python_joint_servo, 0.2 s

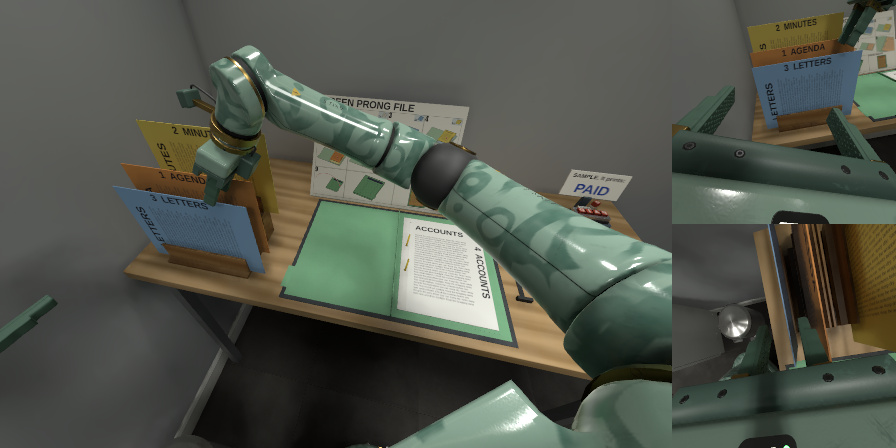R joints 84 13 -62 82 -139 99 -23, 571 31 247, 24 43 -87, 83 -56 -4, 34. L joints -6 51 15 116 -75 40 -89, 487 320 233, 75 -65 -7, -63 -69 -35, 110. Torso joints 331. Base. Head -22 46. Camera 144 -30 547, 65 -26 -72, -37 -93 0
right.servo_j([1.459, 0.221, -1.082, 1.427, -2.428, 1.725, -0.408])
right.gripper.move(0.034)
left.servo_j([-0.113, 0.886, 0.264, 2.020, -1.311, 0.699, -1.554])
left.gripper.move(0.110)
torso.move(0.331)
base.move(0.000, 0.000, 0.000)
head.move(-0.381, 0.799)

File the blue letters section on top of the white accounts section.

right.servo_j([1.438, 0.223, -1.087, 1.426, -2.434, 1.704, -0.408])
right.gripper.move(0.031)
left.servo_j([-0.112, 0.886, 0.263, 2.020, -1.312, 0.698, -1.553])
